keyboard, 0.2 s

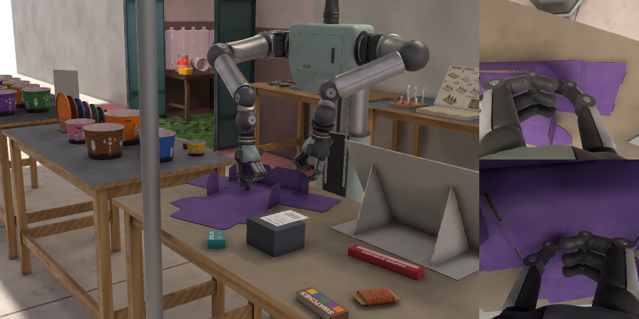R 33 605 1936, 2 98 -18, 84 -11 -53, 0, tips 0 1 144, 23 11 108, 0 12 108, -23 11 108. L 247 557 1887, -16 98 15, 72 22 -66, 0, tips 0 0 145, 23 -11 108, 0 -11 108, -23 -11 108. Base. Camera 625, 0 25 97, 100 -1 0

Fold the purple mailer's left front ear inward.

R> z14 L> a22 s3
